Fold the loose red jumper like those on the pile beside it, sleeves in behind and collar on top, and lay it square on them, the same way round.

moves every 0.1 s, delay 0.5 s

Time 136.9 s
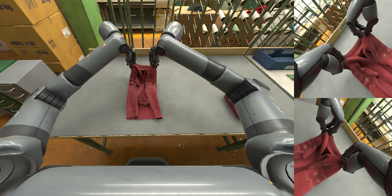C553 R510592380503600495454506589000t518545621i524557624m506557624r487551621e585566303 L476590381497600495455495411000t518452620i525440625m506442625r487448621e407574301 E500553

R501492484501500500500 L500491483501501500500
R501492484501500500500 L500492483501501500500
R501492484501499501500 L500493485
R501493486 L501493486501500499500
R501495488 L501494488
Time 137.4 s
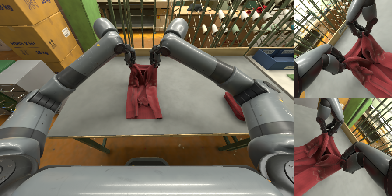C553 R510587372502600497453504588000t518545621i524557624m506557624r487551621e590566300 L476585373499600498455498411000t518452620i525440625m506442625r487448621e403574298 E500553

R501496491500500500500 L500496491
R500497494 L500497494
R500498497 L501498496
hold
L500500500
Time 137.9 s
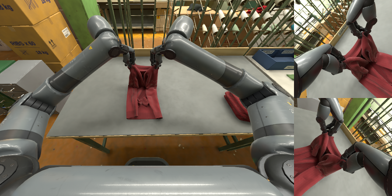C553 R511583364501600499452501588000t518545621i524557624m506557624r487551621e594566297 L476582365500600500454500411000t518452620i525440625m506442625r487448621e399575296 E500553

R500500500501500500500
hold
hold
hold
hold
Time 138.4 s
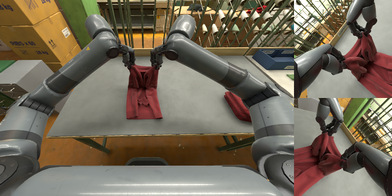C553 R511583362501600499452501588000t518545621i524557624m506557624r487551621e594566297 L476581363500600500454500411000t518452620i525440625m506442625r487448621e399575295 E500553

L500499499
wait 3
B496500499
B483500499
L500499499501500500500 B468500500
B457500500
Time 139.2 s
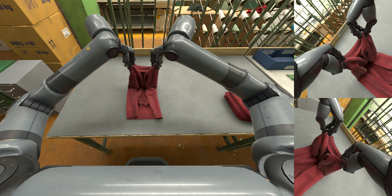C553 R511583362501600500452501588000t518545621i524557624m506557624r487551621e594566297 L476581363500600500454500411000t518452620i525440625m506442625r487448621e399575295 E500553

R500495492 B454500500
B458500500
B471500500
B487500500
hold
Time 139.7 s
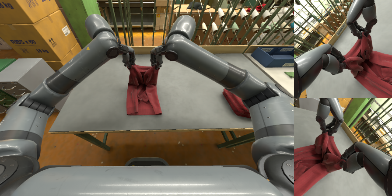C553 R511583362501600499452501588000t518545621i524557624m506557624r487551621e594566295 L476581363500600500454500411000t518452620i525440625m506442625r487448621e399575294 E500553

hold
hold
hold
hold
hold
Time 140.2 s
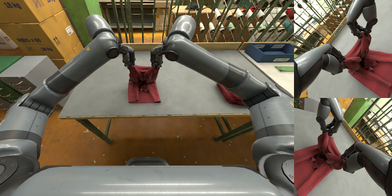C553 R511583362501600500452500588000t518545621i524557624m506557624r487551621e595566296 L476581363500600500454500411000t518452620i525440625m506442625r487448621e399575295 E500553

hold
R500501498 L500501498
R501502496501500501500 L500502496501500500500
R501504493502500501500 L500504493502500499500
R501506491502500501500 L501506491502501499500
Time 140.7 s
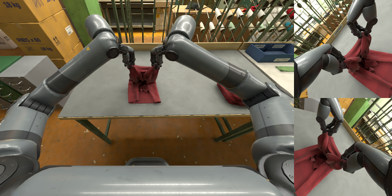C553 R511583362501600500452501588000t518545621i524557624m506557624r487551621e595566296 L476581363500600500454500411000t518452620i525440625m506442625r487448621e399575295 E500553

R501507489502499501500 L500508489502501499500
R501508487503499502500 L500509488503500499500
R501509487503499502500 L500510487503500499500
R501510487503500502500 L501510486503501499500
R501510488503500502500 L501510488503501498500
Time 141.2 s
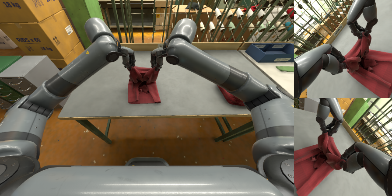C553 R511584360499600502452498588000t518545621i524557624m506557624r487551621e597568294 L476582361501600502453503412000t518452620i525440625m506442625r487448621e397577293 E500553

R501510489503499502500 L500511489503501498500
R501510491503499502500 L500511490503500499500
R501510491503500501500 L501510491503500499500
R501510491503500501500 L501510491503501498500
R501511491503499502500 L500511491503501498500
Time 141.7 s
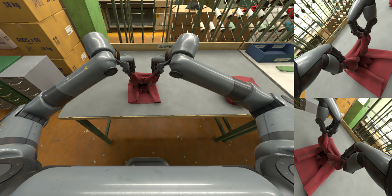C553 R511589353496600508451491587000t518545621i524557624m506557624r487551621e601573288 L477588354504600508453509412000t518452620i525440625m506442625r487448621e393582286 E500553

R500511492503499502500 L500512492503501499500
R501511492503500502500 L500512492503500499500
R501512492503500502500 L500512492503500498500
R501511493503499502500 L500512492504501498500
R500510494503499502500 L500511493504501499500
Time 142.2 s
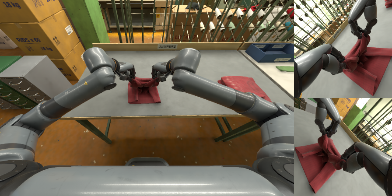C553 R512595348492599514451484586000t518545621i524557624m506557624r487551621e605577281 L477593349508599514452516414000t518452620i525440625m506442625r487448621e389586278 E500553

R500510494503500502500 L500510494503500499500
R501510495503500502500 L500510495502500498500
R501510496503500502500 L500510495503500498500
R500510495503500502500 L500510495503500499500
R500510495503500502500 L500510495503500498500
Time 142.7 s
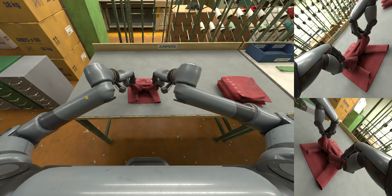C553 R512601345489597520450477584000t518545621i524557624m506557624r487551621e608581275 L477600345511597520452523416000t518452620i525440625m506442625r487448621e387590270 E500553

R501509496503500502500 L500510496503500498500
R500509496503500501500 L500509496503500499500
R500508496502500501500 L500508497503500499500
R500507497502500501500 L500507497502500499500
R501505498502500501500 L499505498501500499500
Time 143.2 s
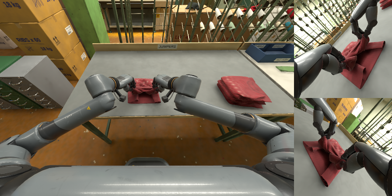C553 R512606342485596525452471582000t518545621i524557624m506557624r487551621e609586268 L477605343515596525453529417000t517452620i525440625m506442625r487448621e386594263 E500553

R500503499 L499503499501500499500
L500502500501500500500
L500501500
hold
hold
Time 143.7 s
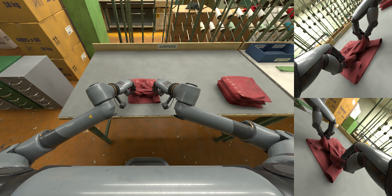C553 R512610340483594529452466581000t518545621i524557624m506557624r487551621e609589263 L477609342517594529453534418000t517452620i525440625m506442625r487448621e386596257 E500553

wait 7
Rt503521490i499483493m500491496r500502500 Lt503483491i498520492m500510496r500499500
Rt501504499i499493498m500497499r500505500 Lt501499500i499510497m500505498r500496500
Rt499492502i500501500m500501500r499507500 Lt499511503i500503499m500501499r499494500
Rt499490503i500501500 Lt499513504i500502499m500500499
Rt499490503 Lt499513504
Rt500491501i500503500m500502499r500503500 Lt500510502i500498500m500497500r500496500
Rt500495500i500503500m500503500r500504500 L500500499t500505500i500497500m500497500r500496500
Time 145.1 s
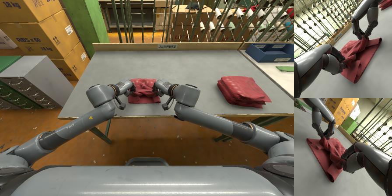C553 R512610340483594530452466581000t517545621i524557625m506557625r487552621e609589263 L477609342517594530453535419000t517452620i525440625m506442625r487448621e386597257 E500553

R501500499t500498499 Lt500501499i500497500
hold
R500500500t500499500i500503500m500503500r500503500 Lt500501500i500497500m500497500r500498500
Rt500497500i500504500m500504500r500504500 Lt500503500i500496500m500496500r500496500
R500500500
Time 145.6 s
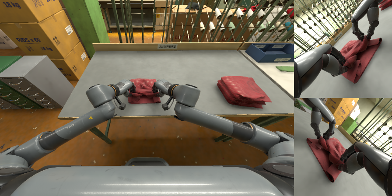C553 R512610340483594530452466581010t517533624i525559625m506559624r486559621e609589263 L477609341517594530453535419010t517468624i525441625m506441624r486441621e386597256 E500553

hold
Rt500498500i500502500m500502500r500502500 Lt500503500i500497500m500498500r500498500
Rt500496500i500504500m500504500r500503500 L500500499t500504500i500496500m500496500r500496500
L499500499
R501500499
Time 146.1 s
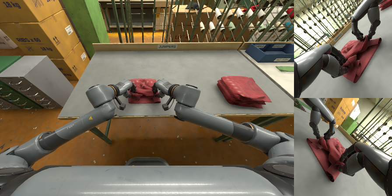C553 R512610340483594530452466581017t517530624i525563625m506564625r486564621e609589263 L477609341517594530453535419016t517469624i525437624m506437624r486436621e386597256 E500553

Rt500498500i500502500m500502500r500502500 Lt500503500i500497500m500498500r500498500
Rt500497500i500503500m500503500r500504500 Lt500504500i500496500m500497500r500497500
hold
Ri500502500
Rt500498500i500502500m500502500r500502500 L500500499t500503500i500498500m500497500r500498500
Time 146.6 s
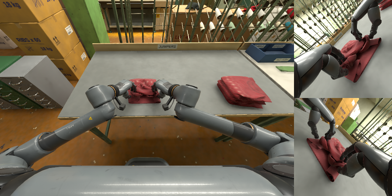C553 R512610340483594530452466581026t516525624i525568625m506568625r486568621e610589262 L477609341517594530453535419026t516474623i525433624m506432624r485431621e386596256 E500553

R500500499t500497500i500503500m500503500r500502500 Li500497500r500497500
hold
hold
R501499500t500498500i500502500m500502500r500502500 L499499500t501502500i500498500m500498500r500498499
R501497499499499500500 L499497499499500500500
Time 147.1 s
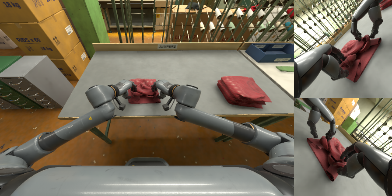C553 R512610340483594530452466581032t516522624i526571625m506571625r485572621e610589262 L477609341517594530453535419033t516478623i526429624m506429624r485428621e386597256 E500553

R501494498498499499500t501498500i500502500m500502500r500502500 L499494498498501501500t500503500i500497500m500497500r500498500
R502490498497498498500t501497500i500502500m500502500r500502500e505484509 L499489498497503502500r500498500
R502487499496497497500i500502500m500502500r500502500 L498486499495503502500t500503500i500497500m500497500r500498500
R503486499495496497500t500497500i500502500m500502500r500503500 L497486500495503503500r500498500
R504487500495496497500i500502500m500502500 L496487500495504503500t500503500i500498500m500498500r500498500
R504488500496495497500t500498500i500502500 L496488500495505503500t500502500
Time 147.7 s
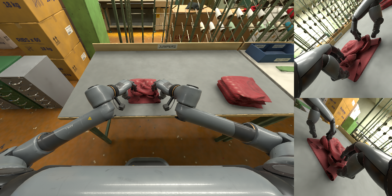C553 R512609339483594528452467581039t516519623i526575625m506575625r485575621e610587263 L476608340517594529453534418039t517481623i526425624m506425624r485425621e385595257 E500553

R505489500496495497500t500498500i500502500m500502500r500502500 L495489500496505503500t500502500i500498500m500498500r500498500
R507490501495495496500 L493490501496505503500e492481507
R507491501495494496500t500498500i500502500m500502500r500502500 L492490501495506503500t500502500r500498500
R508491501495493497500 L491490501495507503500t500501500r500499500
R509491501496494497500 L491491500495506503500t500501500i500499500m500499500r500499500
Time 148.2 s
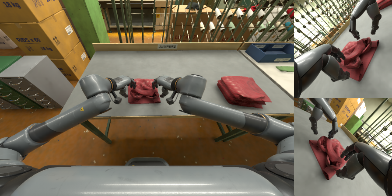C553 R514603339486597520445476580046t517516624i526578625m506578625r485578621e613577268 L475602340513597520446524419047t517485623i526422624m506422624r485422621e382587264 E500553

R508492501497495497500t500499500 L492491500496505503500t500501500
R507494500497495497500 L494493500497505502500
R505495500497496497500 L495495500498504501500
R503496501498497498500 L496497500498502501500
R502498500 L498498500499501501500
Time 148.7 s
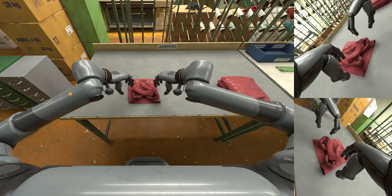C553 R518598339491599510435487574050t517513624i527580625m506580625r484580621e616567270 L470597340508599511436513425050t517487623i527420624m506420624r484420621e379578267 E500553

hold
R500500500
hold
hold
R498500501499501499500 L502500501499499501500
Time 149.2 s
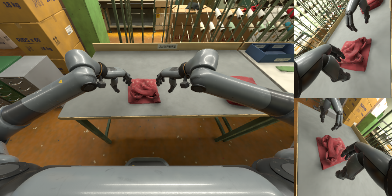C553 R521595339495600505429493570051t517513624i527580625m506581625r484580621e616563271 L467594339505600505430508429051t517487623i527420624m506419624r484419621e378574268 E500553

R496500502498503498500 L504500503498498502500
R494501505496505496500 L506500506496496503500
R492500507495506495500 L507501508494494505500
R490500509494507494500 L509501510493493506500
R488501509493507494500 L510500511492492506500
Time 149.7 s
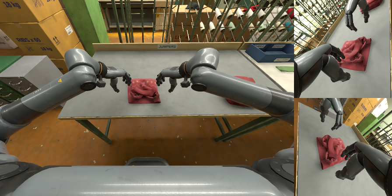C553 R521595339496600504429494570051t517513624i527580625m506581625r484580621e616563272 L468594340504600505430506428051t517487623i527420624m506419624r484419621e378574269 E500553

R488501510492508494500 L511500511492492506500
R488500510492508494500 L511501511492492506500
R488500509492507494500 L510501510492493505500
R490501508493506495500 L508501509493494504500
R492501506496505497500 L506501507495495502500
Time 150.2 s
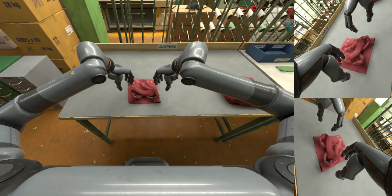C553 R517596342505600494438508578051t517513624i527580625m506581625r484580621e608565284 L472595344495600493439492421052t517487623i527420624m506419624r484419621e385573282 E500553

R495501504498503498500 L505502505497497501500
R497503502499501499500 L503504502499499501500
R498505501 L502506501
R499509500 L501509501
R499512500 L501511501
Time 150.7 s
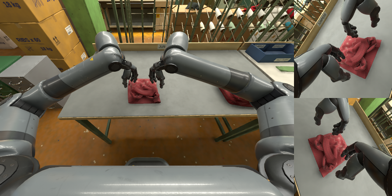C553 R512596347513597479450524583051t517513624i527580625m506581625r484580621e597564295 L476595348488597479451476416052t517487623i527420624m506419624r484419621e395572294 E500553

R499513500 L501512500
R499512501 L501511500
R499509500 L500509500
R500506500 L500506500
R500504499 L500503499
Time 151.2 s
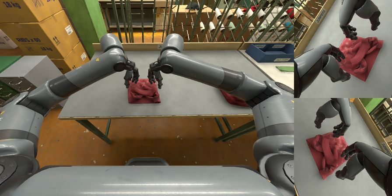C553 R510600348513597478451526583051t517513624i527580625m506581625r484580621e595565296 L477599350487597478452474416052t517487623i527420624m506419624r484419621e397573294 E500553

R500502497 L500501497
R500500495 L500501495
R501500493 L500500492
R501500491 L500500490
R501500489 L500500489
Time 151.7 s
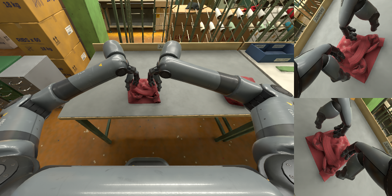C553 R510605348513597478451526583051t517513624i527580625m506581625r484580621e595567296 L478604349487597478452474416052t517487623i527420624m506419624r484419621e397575293 E500553

R501500488 L501500488
R501500488 L500500488
R500500488 L500500487
R500501488e505497497 L500500487
R501501488 L500500488
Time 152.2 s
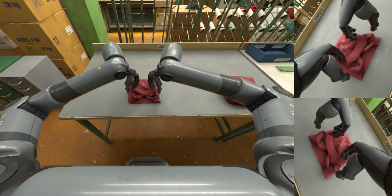C553 R510605343513597478451525583051t517513624i527580625m506581625r484580621e597568294 L477604345487597478452475416052t517487623i527420624m506419624r484419621e395576292 E500553

R501500489 L501501489
R501500490 L501501490
R501500492 L500500492
R500500495 L500499494
R500500497 L500500496
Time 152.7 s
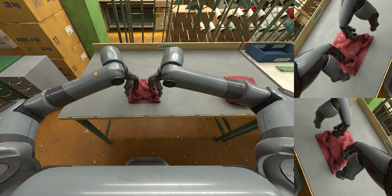C553 R511605337513597478451525583051t517513624i527580625m506581625r484580621e600567292 L477604338488597478452475416052t517487623i527420624m506419624r484419621e393576289 E500553

R500500498
hold
hold
hold
hold
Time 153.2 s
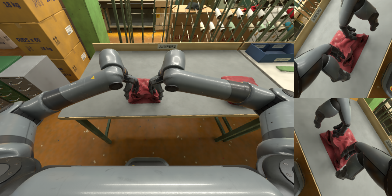C553 R511605333513597478451525583051t517513624i527580625m506581625r484580621e601567291 L477604334488597478452475416052t517487623i527420624m506419624r484419621e391577288 E500553

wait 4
R500501499 L500501499
R500502497 L499502497
R501503495 L499503495
R501503493 L499503494
R501504492 L499504493
R501505491 L498505492
R501505491 L498504492
R501504492 L499504492
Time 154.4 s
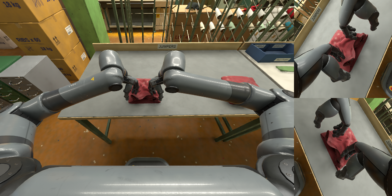C553 R511606332513597478451525583051t517513624i527580625m506581625r484580621e601567290 L477605333488597478452475416052t517487623i527420624m506419624r484419621e391577287 E500553

R501503492 L499503492
R501503492 L499503492
R501503491 L498503493
R501502491 L498503492
R501502491 L499502492
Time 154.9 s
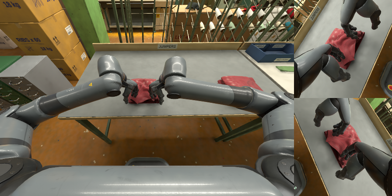C553 R511608327513597478451525583051t517513624i527580625m506581625r484580621e603569288 L476607329488597478452475416052t517487623i527420624m506419624r484419621e389578284 E500553

R501502492 L499502493500500501500
R502502494 L498501494
R502501496 L498500495
R502498497 L499498496500501500500e501510495
R502495498501498500500e502501497 L499496496501502499500e510527491
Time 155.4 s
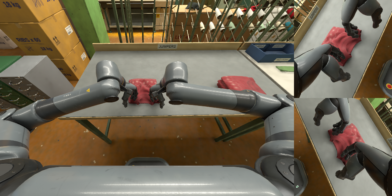C553 R512610322513597478451525583051t517513624i527580625m506581625r484580621e604569286 L476609325488597478452475416052t517487623i527420624m506419624r484419621e387578281 E500553

R500492498502496501500e495527492 L500493496502504499500e526552487
R502489498502496502500e484557485 L498490496503505499500e544567482
R506488499502495502500e472570479 L497489497503505499500e554563481
R507488499503494501500e461568477 L495490497502505499500e555549483
R506489499503494501500e456557480 L495492498501505499500e541529490
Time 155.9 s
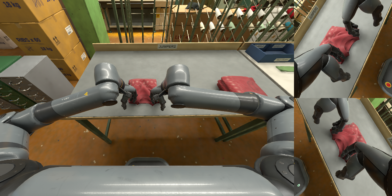C553 R513609320513597479450525583051t517513624i527580625m506581625r484580621e606570284 L475608322488597479451476417052t517487623i527420624m506419624r484419621e388584278 E500553

R505491499502495501500e459543483 L497494500501504500500e524514496
R504495500e474523490 Le511505500
Re490507497
hold
R499500500500499500500 L500500500
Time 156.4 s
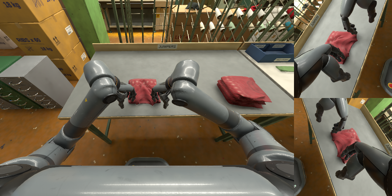C553 R515603320511598485441518579051t517513624i527580625m506581625r484580621e590602274 L472602321490598485443482420052t517487623i527420624m506419624r484419621e412612269 E500553

hold
hold
hold
hold
R501500501501499500500 L499499501501502499500
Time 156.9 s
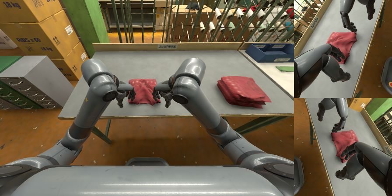C553 R516602320511598486439517577051t517513624i527580625m506581625r484580621e583608272 L472602321489598485442482421052t517487623i527420624m506419624r484419621e415613268 E500553

R502499503502497501500 L498499503502504498500
R503498507503495502500 L496498506503506498500e489496499
R504498509503492503500t500501500i500499500m500499500 L494497509504508497500t500499500r500501500e482492500
R504498511504490504500 L493497511504510496500i500501500m500501500e486495497
R504498513505489505500r500499500 L493497512505511495500i500500501m500500501e493499495
R505498513505489506500t500501500 L494497512505512494500t500495500i500502500m500501500
R505498512504489506500 L494498512505512494500t500499500i500501500m500501500r500501500
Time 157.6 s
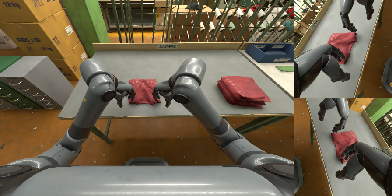C553 R517601321510599489436515575051t517513624i527580625m506581625r484580621e584608271 L472602322490599488438484423052t517487623i527420624m506419624r484419621e413613268 E500553

R504499511504489505500i500499500m500499500 L495499511504511494500t500496500i500503500
R502500509504490505500 L496499509504511494500t500501500i500501500
R501500507503491506500t500501500 L498500507504510494500m500501500
R500501506503491506500 L499501506503509494500i500499500
R500503506503490506500 L501502506503509494500
